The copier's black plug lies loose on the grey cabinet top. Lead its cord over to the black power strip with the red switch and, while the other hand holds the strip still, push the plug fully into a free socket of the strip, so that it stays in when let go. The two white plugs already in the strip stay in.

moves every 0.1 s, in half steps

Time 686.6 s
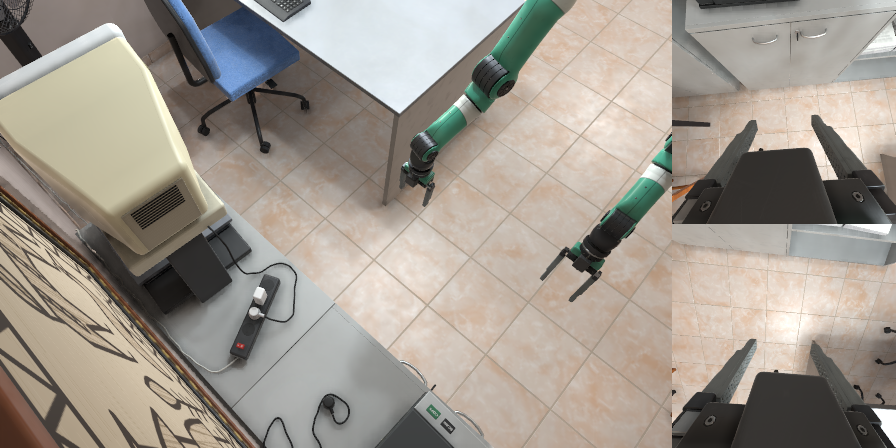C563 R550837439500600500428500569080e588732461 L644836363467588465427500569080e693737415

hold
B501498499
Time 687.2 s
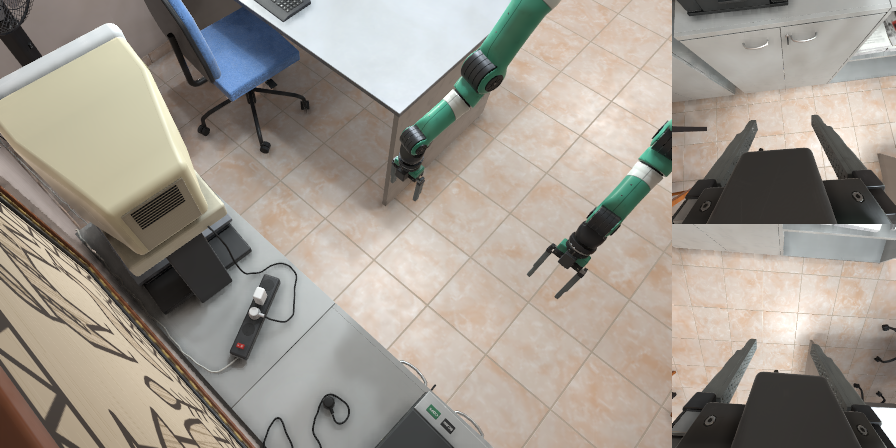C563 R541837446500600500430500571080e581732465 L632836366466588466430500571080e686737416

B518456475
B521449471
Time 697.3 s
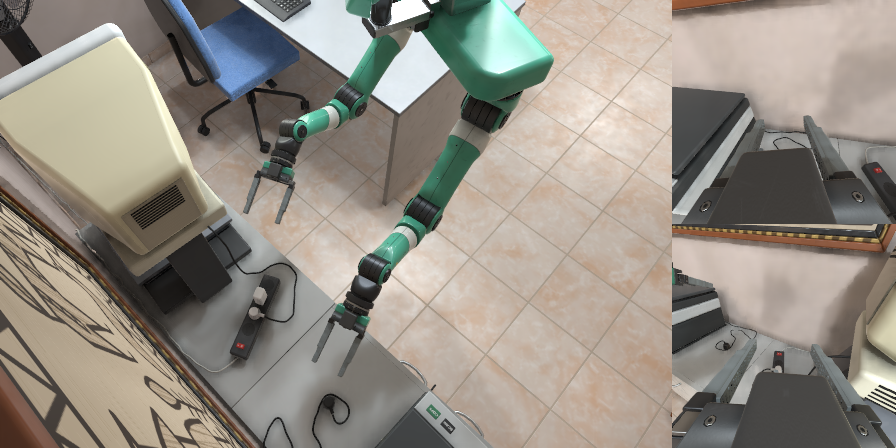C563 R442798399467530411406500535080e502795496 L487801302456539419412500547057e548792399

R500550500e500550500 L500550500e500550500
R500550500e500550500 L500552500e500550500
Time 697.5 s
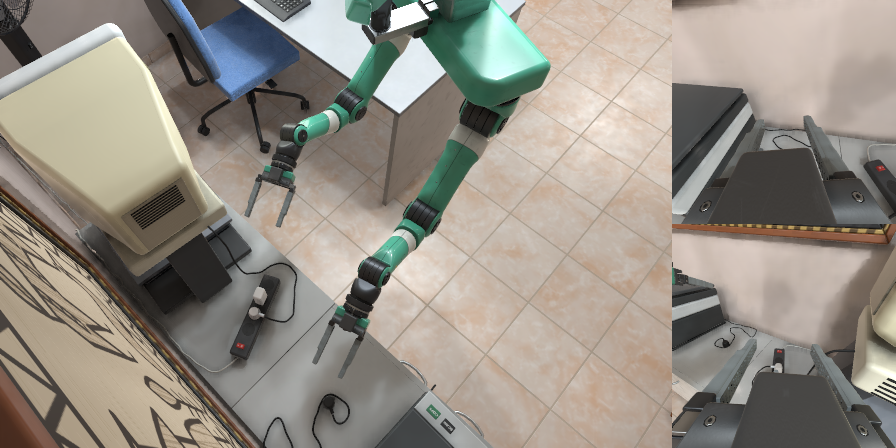C563 R442802399467530411406500535080e502800496 L487805302456539419412500547057e548797399

R500548500e500550500 L500550500e500550500
R500544500e500548500 L500544500e500548500
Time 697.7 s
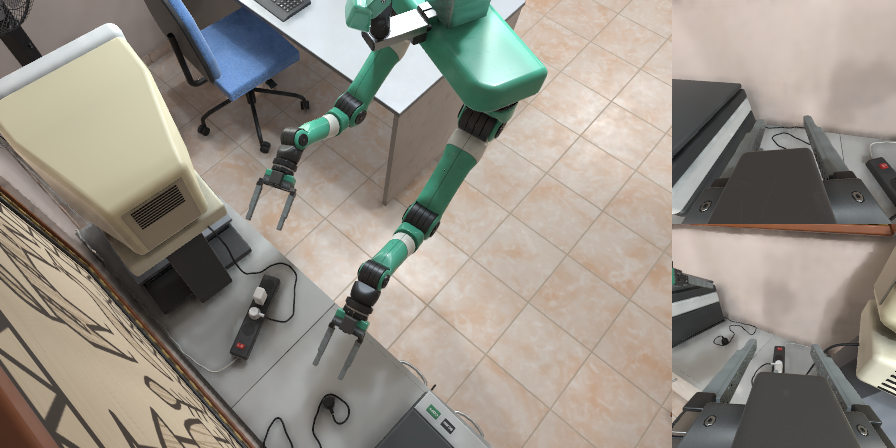C563 R442807399467530411406500535080e502804496 L487810302456539419412500547057e548801399

R500536500e499546497 L500538500e499546497
R500528500e499538497 L500528500e499538497
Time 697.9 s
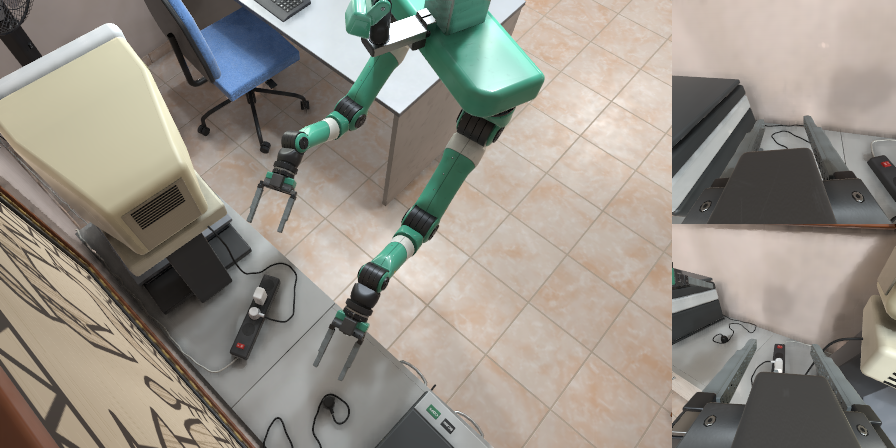C563 R442810399467530411406500535080e502809496 L487813302456539419412500547057e548806399

R500522500e498526499 L500522500e498526499
R500514500e500514500 L500514500e500514500
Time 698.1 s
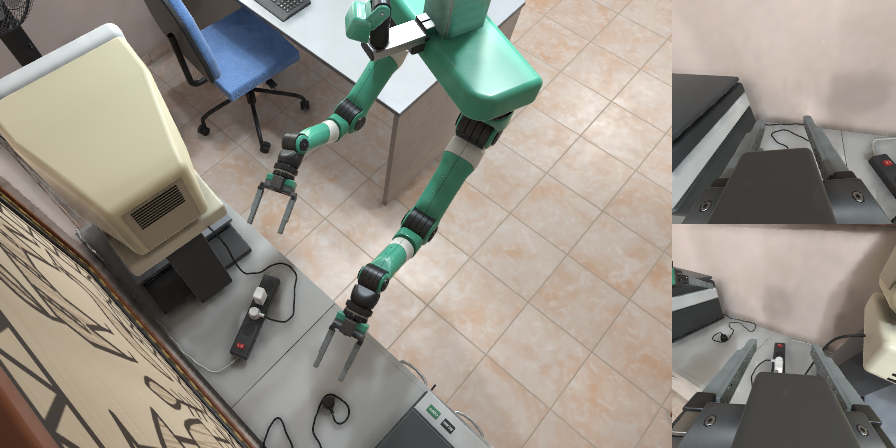C563 R442811399467530411406500535080e502812496 L487815302456539419412500547057e548809399

hold
hold
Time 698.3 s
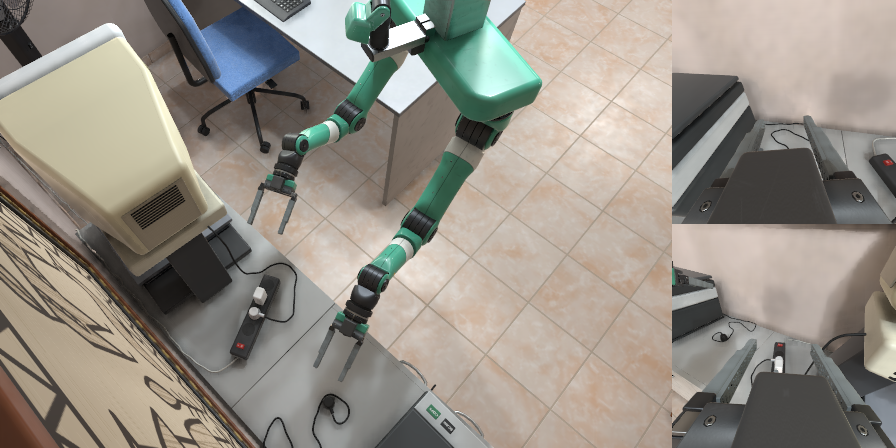C563 R442812399467530411406500535080e502812496 L487816302456539419412500547057e548809399

hold
R500504500
R500508500e500508500 L500508500e500508500
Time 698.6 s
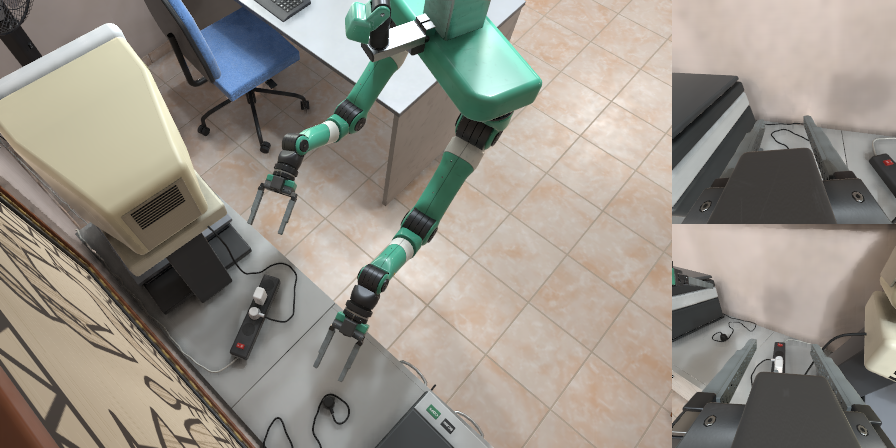C563 R442813399467530411406500535080e502812496 L487816302456539419412500547057e548809399

R500518500e500518500 L500518500e500518500
R500530500e500530500 L500530500e500530500
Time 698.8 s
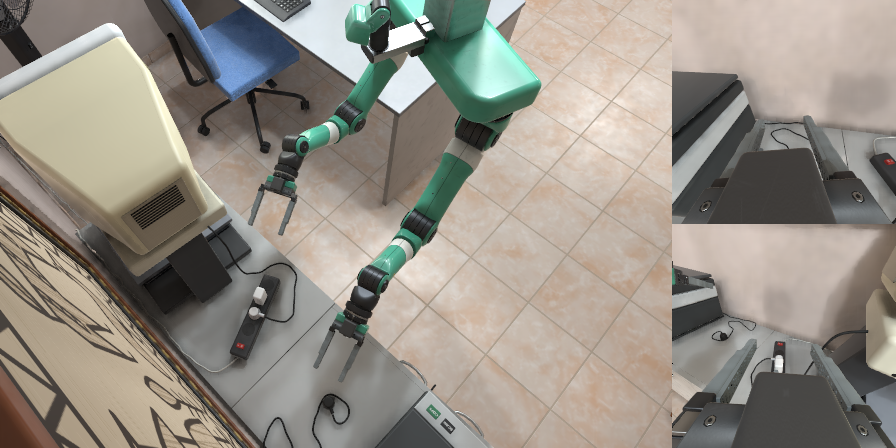C563 R442814399467530411406500535080e502814496 L487818302456539419412500547057e548810399

R500540500e500540500 L500540500e500540500
R500552500e502548501 L500552500e500548500
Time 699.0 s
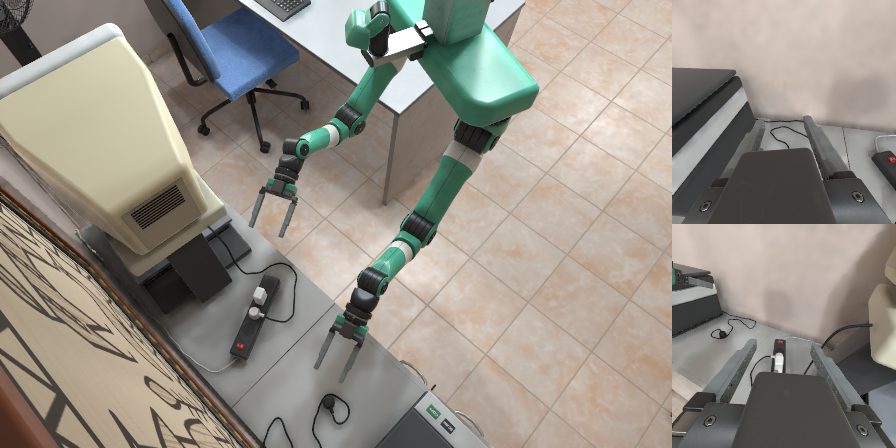C563 R442818399467530411406500535080e502817496 L487822302456539419412500547057e548814399

R500562500e501554503 L500562500e501554503
R500562500e501554503 L500562500e501554503
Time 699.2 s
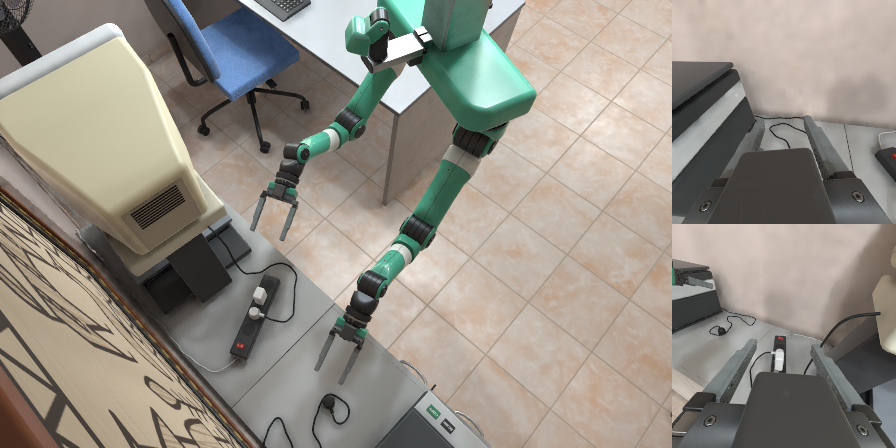C563 R442824399467530411406500535080e502822496 L487827302456539419412500547057e548819399

R500556500e502552501 L500556500e502552501
R500550500e500550500 L500550500e500550500
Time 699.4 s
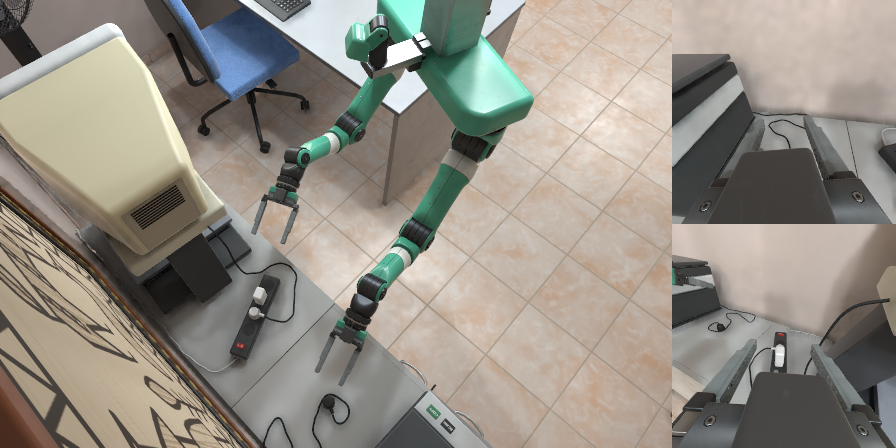C563 R442828399467530411406500535080e502827496 L487831302456539419412500547057e548824399

R500548500e500550500 L500548500e500550500
R500550500e500550500 L500550500e500550500
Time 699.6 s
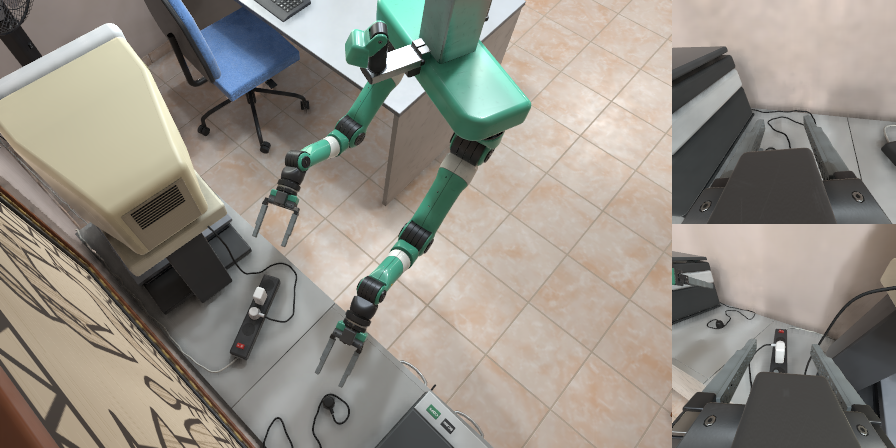C563 R442834399467530411406500535080e502831496 L487837302456539419412500547057e548828399

R500548500e500550500 L500548500e500550500
R500548500e500550500 L500548500e500550500
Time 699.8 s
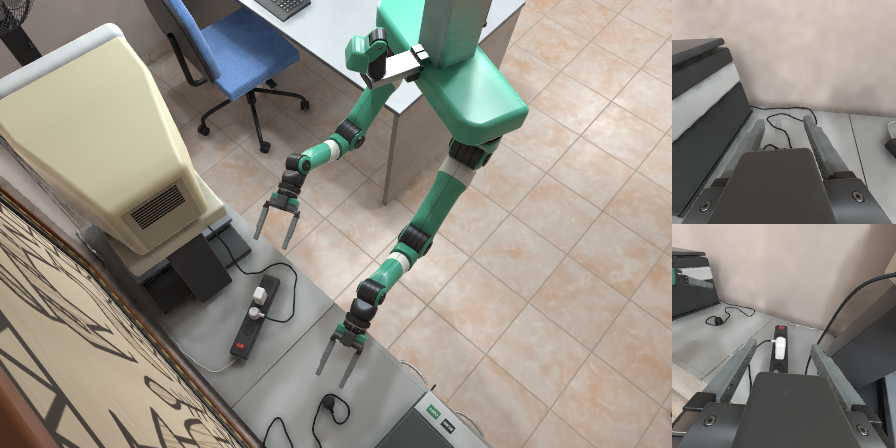C563 R442837399467530411406500535080e502836496 L487841302456539419412500547057e548833399

R500548500e500550500 L500548500e500550500
R500550500e500550500 L500550500e500550500
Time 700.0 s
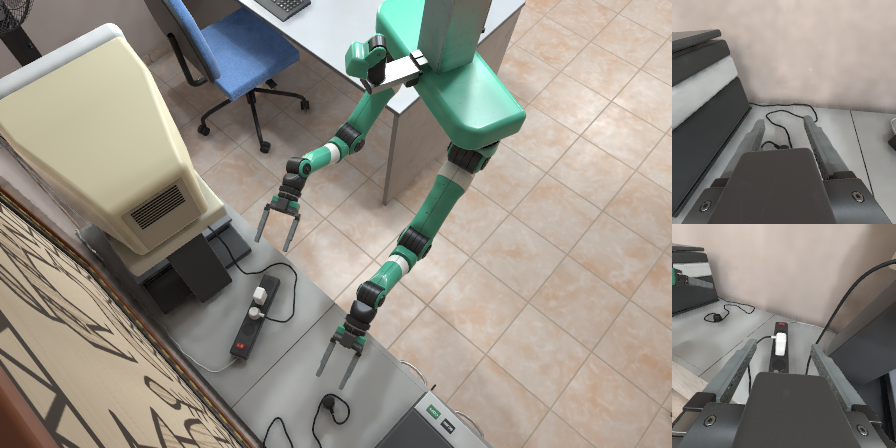C563 R442843399467530411406500535080e502841496 L487846302456539419412500547057e548837399

R500550500e500550500 L500550500e500550500
R500552500e500550500 L500552500e500550500
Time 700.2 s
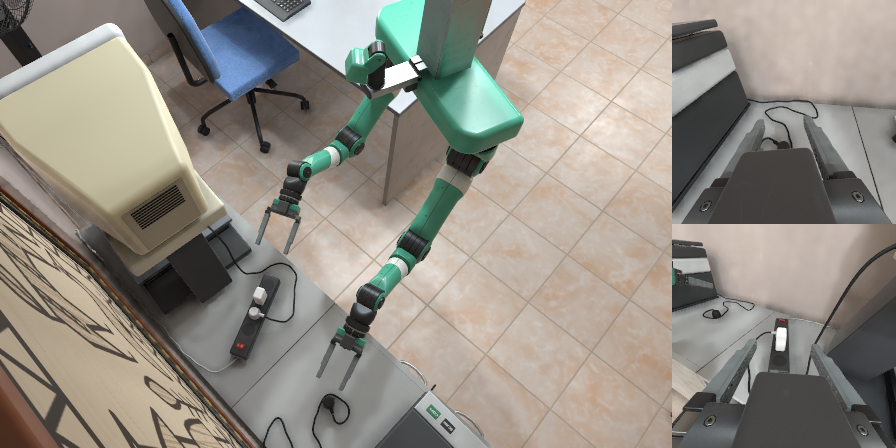C563 R442847399467530411406500535080e502845496 L487850302456539419412500547057e548842399

R500550500e500550500 L500550500e500550500
R500550500e500550500 L500552500e500550500
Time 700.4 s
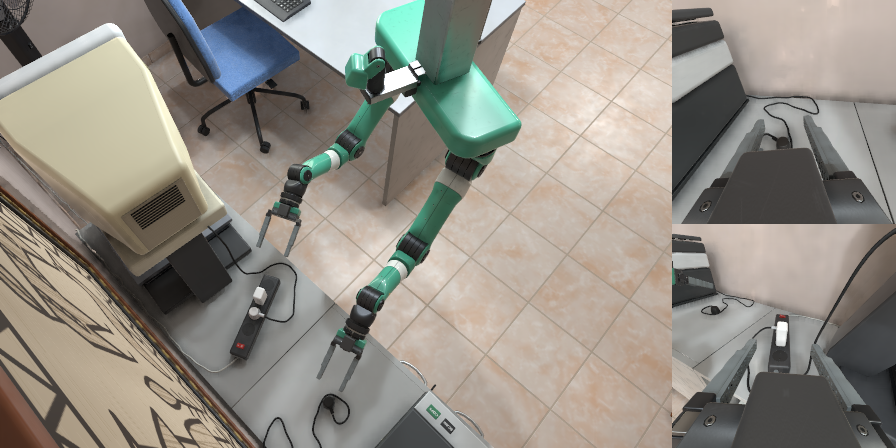C563 R442851399467530411406500535080e502850496 L487854302456539419412500547057e548847399

R500550500e500550500 L500550500e500550500
R500550500e500550500 L500550500e500550500
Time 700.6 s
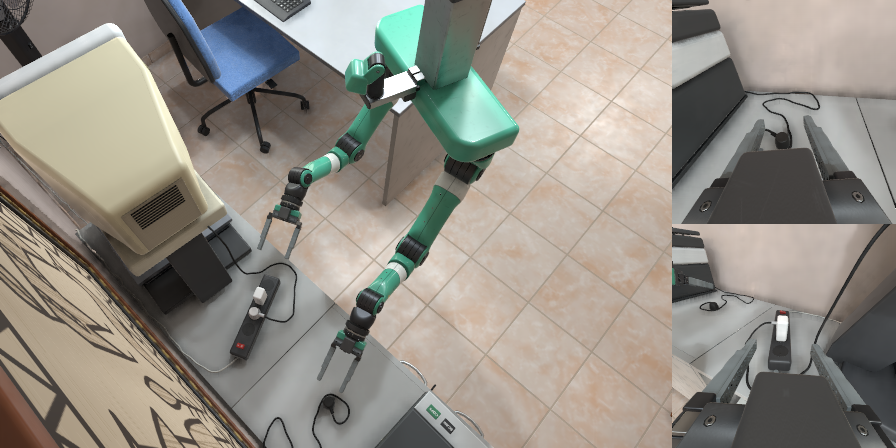C563 R442857399467530411406500535080e502854496 L487860302456539419412500547057e548851399

R500546500e500550500 L500546500e500548500
R500540500e499546497 L500540500e498546499
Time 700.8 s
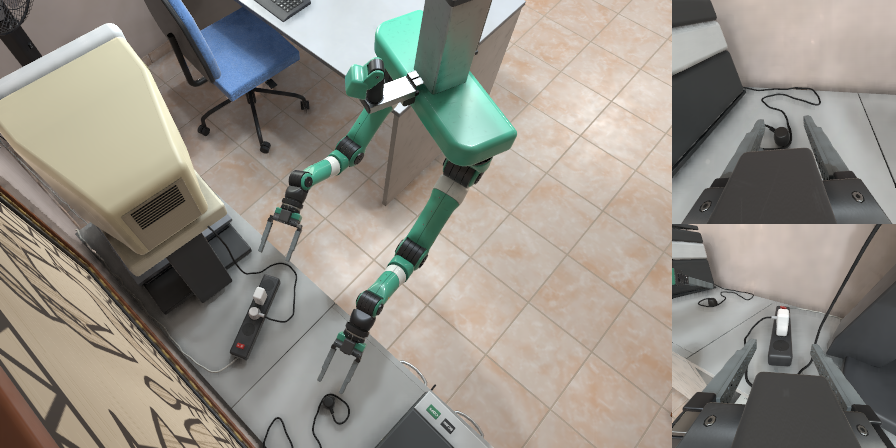C563 R442861399467530411406500535080e502859496 L487864302456539419412500547057e548856399

R500528500e499538497 L500528500e499538497
hold
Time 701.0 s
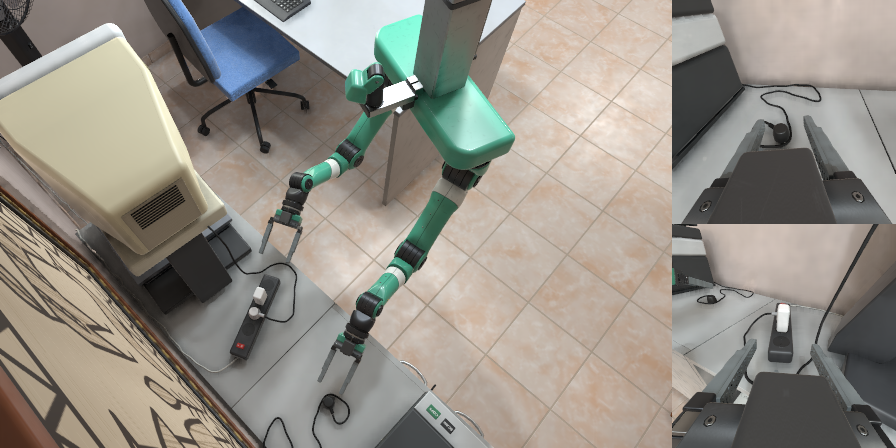C563 R442863399467530411406500535080e502863496 L487867302456539419412500547057e548860399

L500504500
R498502499
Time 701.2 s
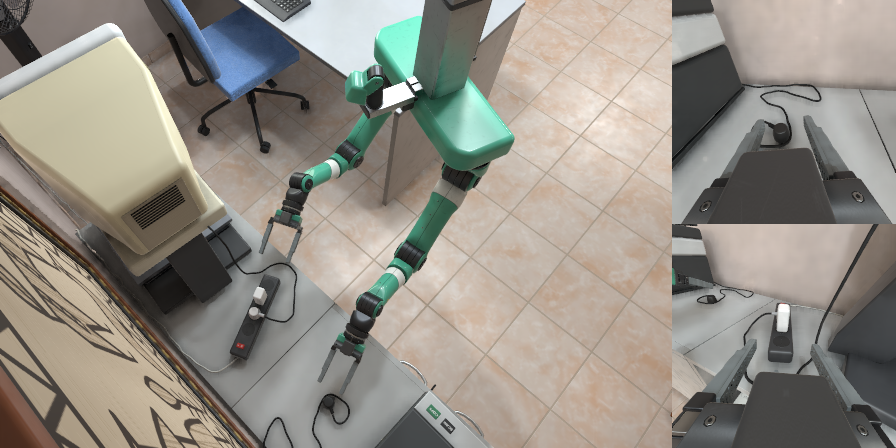C563 R442864399467530411406500535080e502864496 L487867302456539419412500547057e548861399

hold
hold
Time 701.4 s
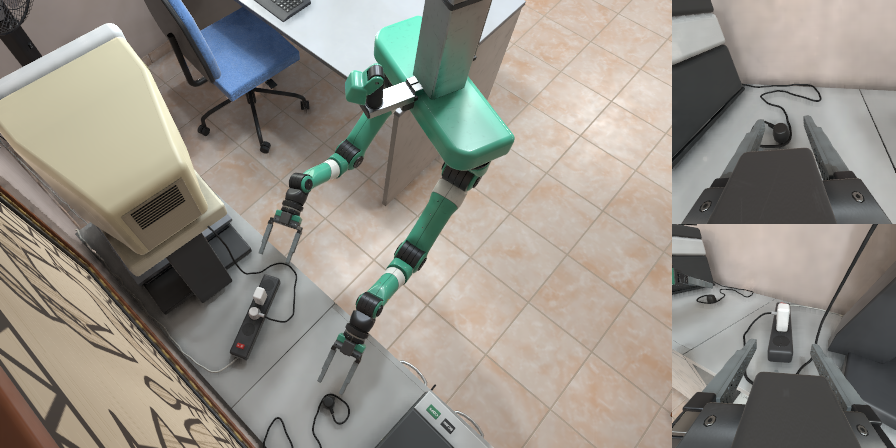C563 R442864399467530411406500535080e502864496 L487867302456539419412500547057e548861399

hold
L499530485508498496500
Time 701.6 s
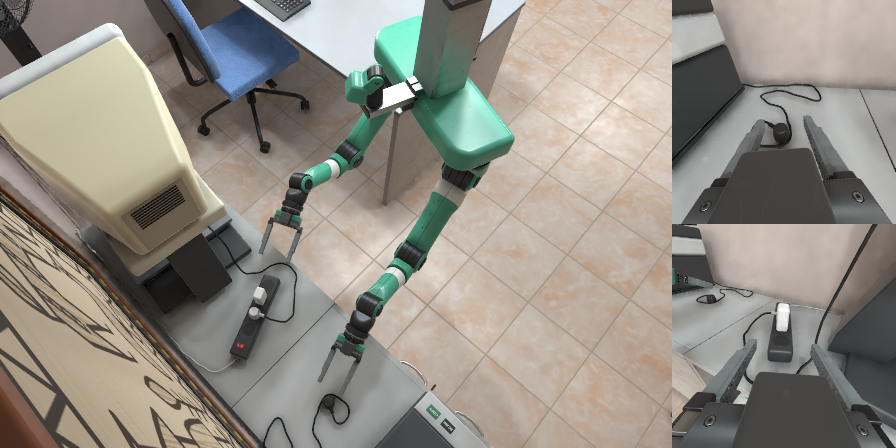C563 R442864399467530411406500535080e502864496 L487867302456539419412500547057e548861399

L498554468515496492500
L495564458516494491500
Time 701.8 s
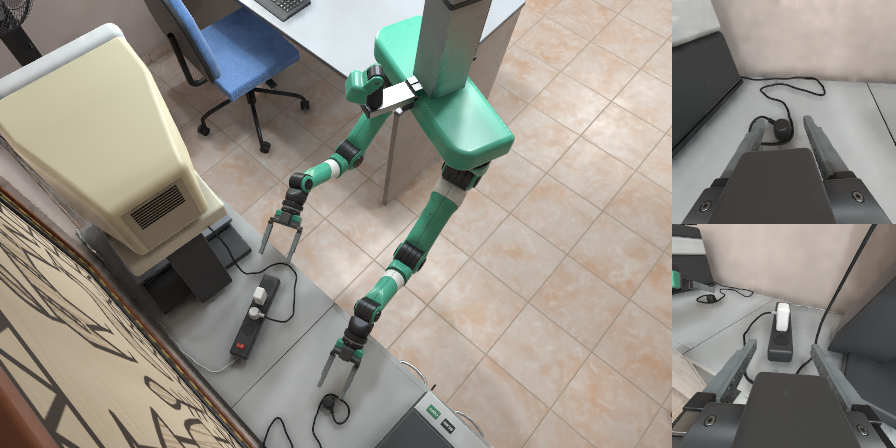C563 R442864399467530411406500535080e502864496 L486873298459545421411500546057e547858397

L492554461513496494500
L489544469508498496500
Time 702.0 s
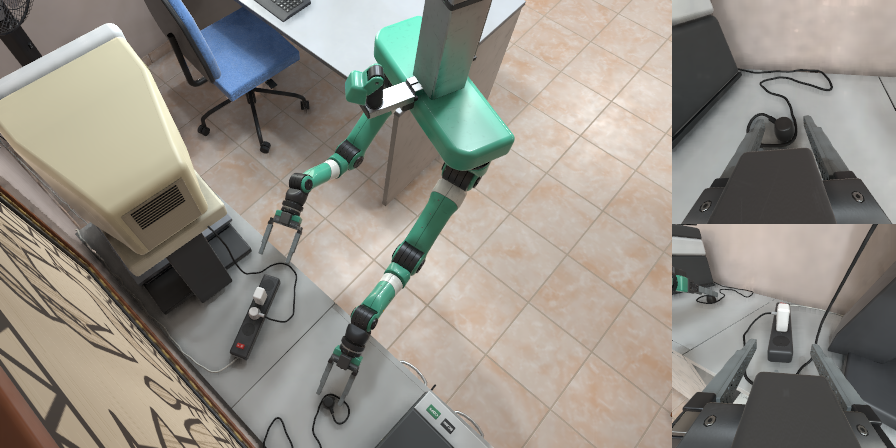C563 R442864399467530411406500535080e502864496 L486877295461548421411500545057e545852393

L490532473
L493518483
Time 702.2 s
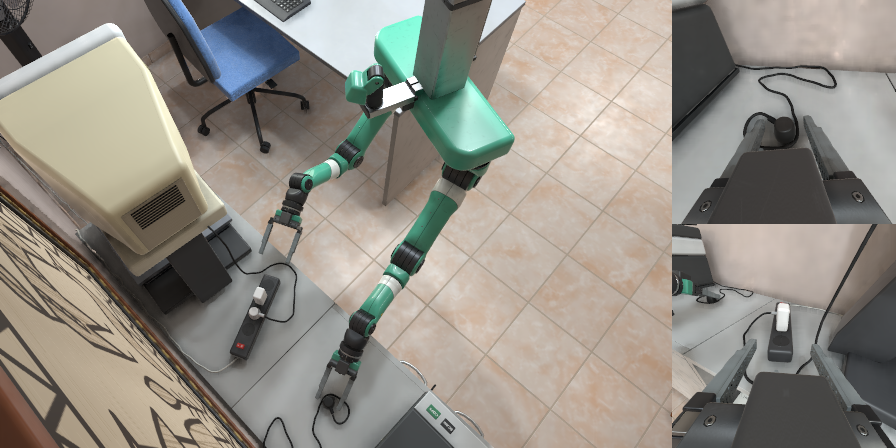C563 R442864399467530411406500535080e502864496 L485880293461549422411500545057e544847391

hold
hold
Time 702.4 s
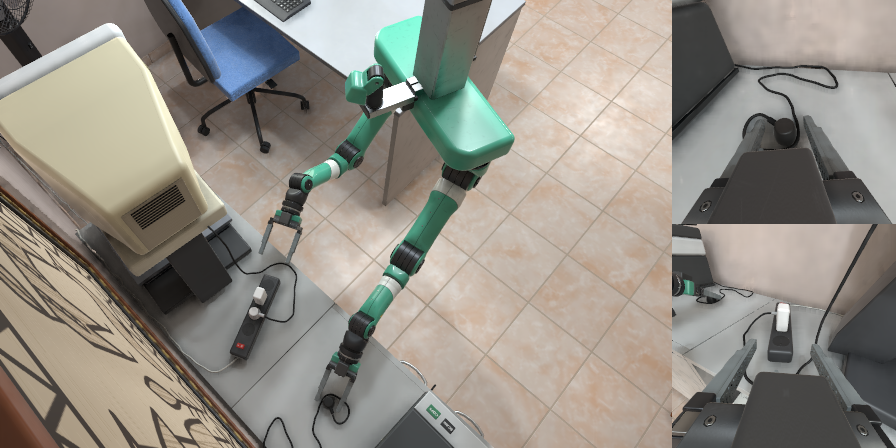C563 R442864399467530411406500535080e502864496 L484881292461549422411500545057e543844390

L499500502500500500460
L499500502500500500460
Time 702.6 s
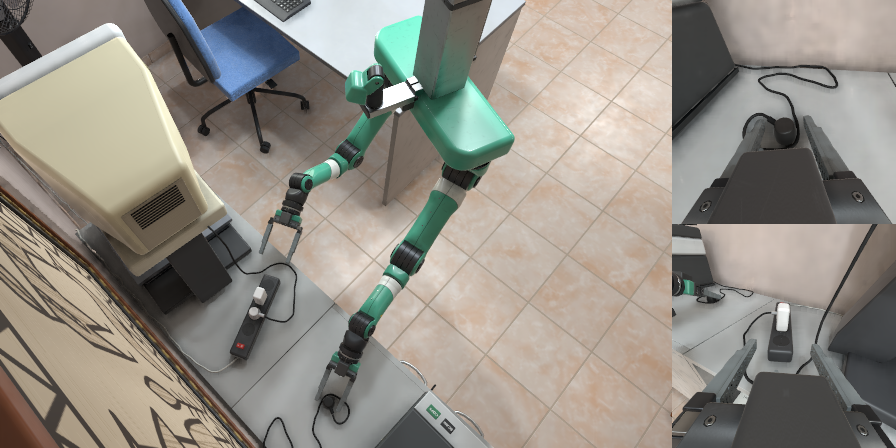C563 R442864399467530411406500535080e502864496 L484881292461549422411500545057e543844390

L500500500500500500460
L500502500500500500460
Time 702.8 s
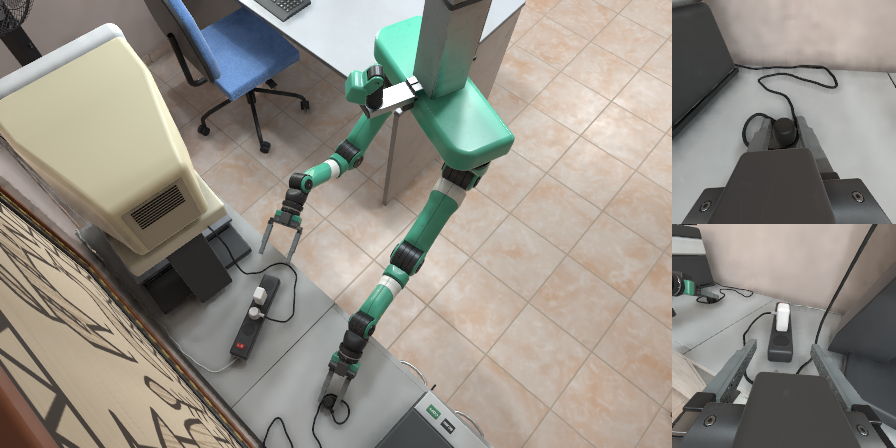C563 R442864399467530411406500535080e502864496 L484881292461549422411500545031e543844390

L500502500500500500463
hold
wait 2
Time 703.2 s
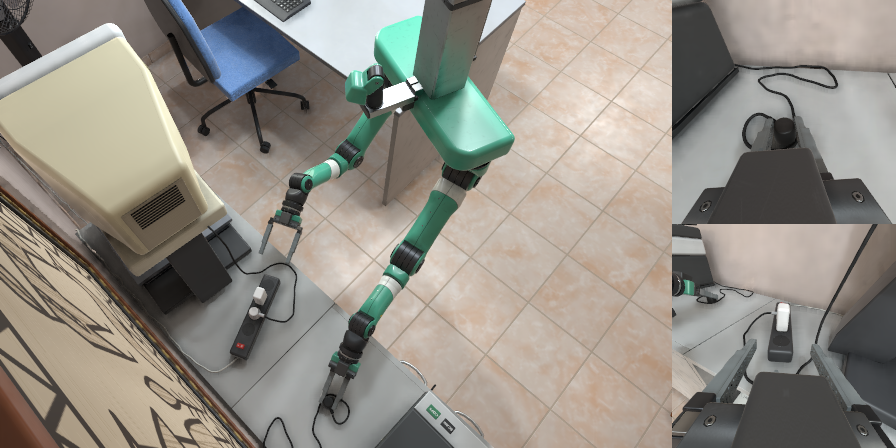C563 R442864399467530411406500535080e502864496 L484881292461549422411500545030e543844390

R495528484504500501500 L484478518500504500500
R492554466506500500500 L466456537500510500500
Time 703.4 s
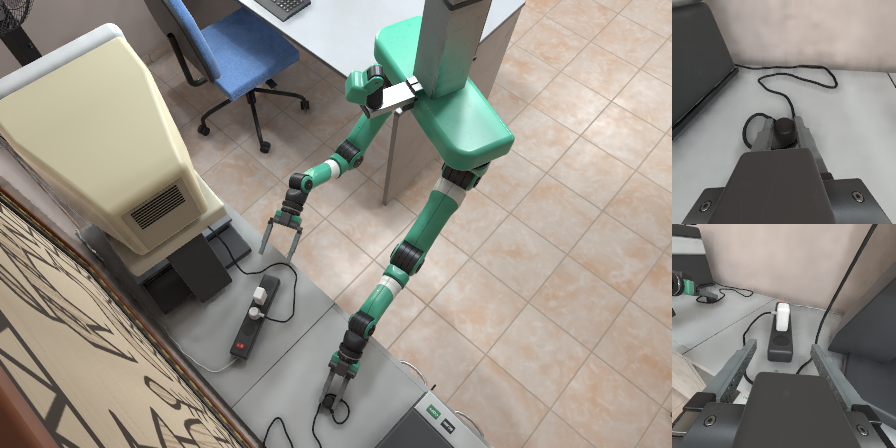C563 R441865398467531411406500535080e502863496 L484880292461549422411500545030e543845390

R489568456507498498500 L447444556500518500500
R489562458507498498500 L440450564500522500500
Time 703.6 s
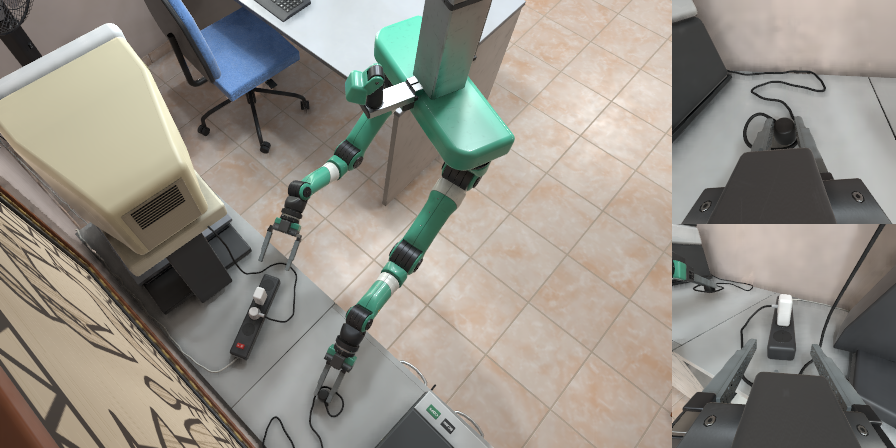C563 R440872394468533411406500534080e501861493 L480875297457549424413500549030e543848393

R489552463 L432462576500528500500
R491542470504500499500 L427474585499532502500
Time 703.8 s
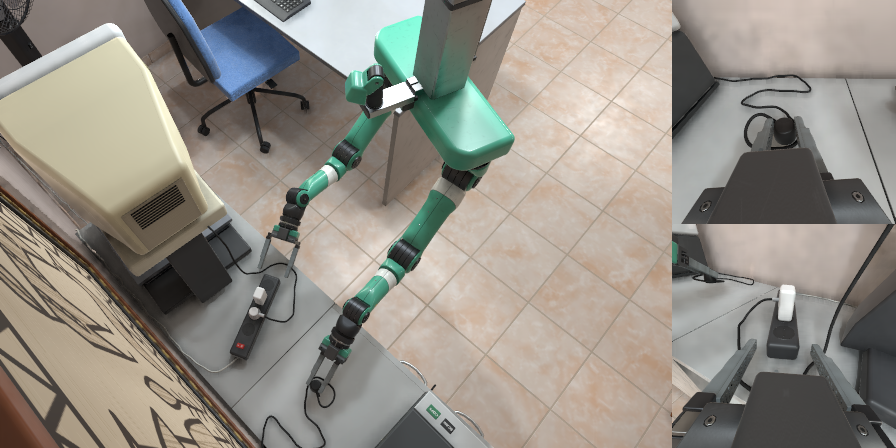C563 R440876391469534412406500533080e499856490 L475872302453549427416500554030e542851395

R493532477 L420486594497534501500
R493524483 L419492597497536503500
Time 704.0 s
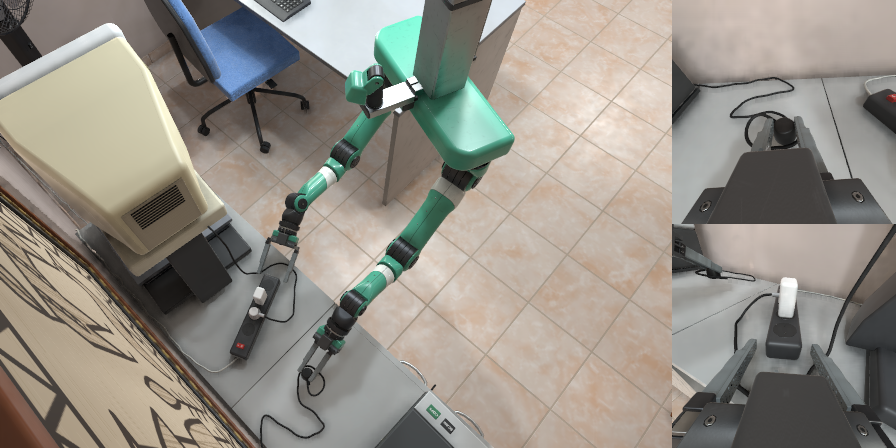C563 R439880388469535412406500533080e498852488 L467870312444549433423500564030e541853398

R496514488 L416498599497536503500
R496508494500502500460 L419498597499536504500
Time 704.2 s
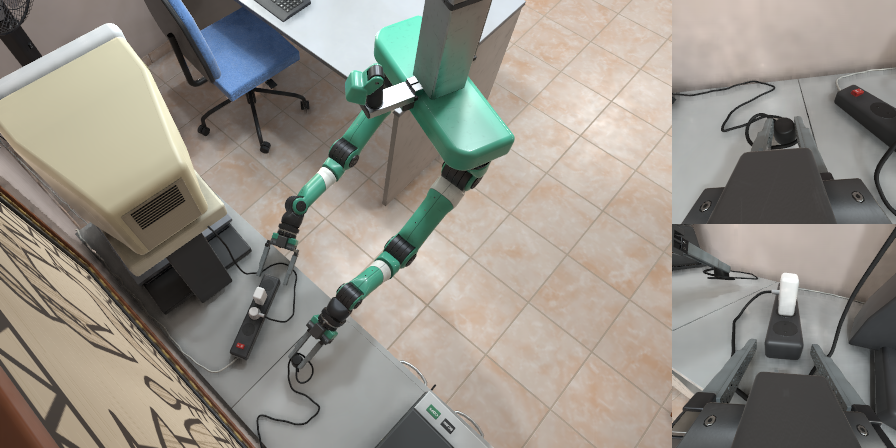C563 R438881387469535412406500533080e497849487 L459869322436548439431500573030e539856401

R499504497500500500460 L421502592499532502500
R501504498501500498460 L425502585500530500500
